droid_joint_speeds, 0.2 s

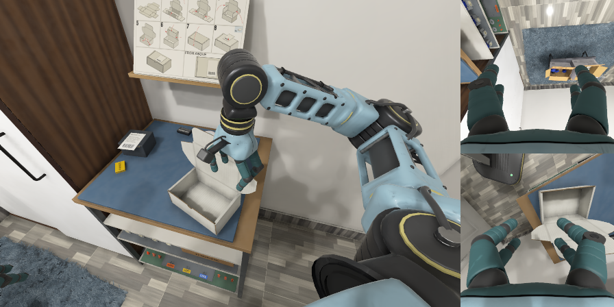R joints 80 62 -58 129 98 -108 51, 370 -212 318, 7 2 -100, 96 28 7, 59, tips 18 -37 131, 19 38 131, -19 38 131, -19 -37 131. L joints 29 59 -26 129 53 -112 -9, 421 308 213, 23 22 -95, -62 79 3, 112, tips 18 66 131, 19 -66 131, -19 -66 131, -19 66 131. Torso joints 750. Base. Head -33 43. Camera 123 -47 655, 61 -40 -69, -54 -84 0

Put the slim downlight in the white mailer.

[-0.01, 0.01, 0.00, -0.01, 0.00, 0.00, -0.01, 0.47, 0.000, 0.000, 0.000, 0.000, 0.000, 0.000, 0.000, 0.000, 0.000, 0.000, 0.000, 0.000, 0.01, -0.01, -0.01, -0.01, -0.01, -0.01, 0.00, 0.00, 0.000, 0.000, 0.000, 0.000, 0.000, 0.000, 0.000, 0.000, 0.000, 0.000, 0.000, 0.000, 0.000, -0.004, 0.050, -0.18, 0.00, 0.00]
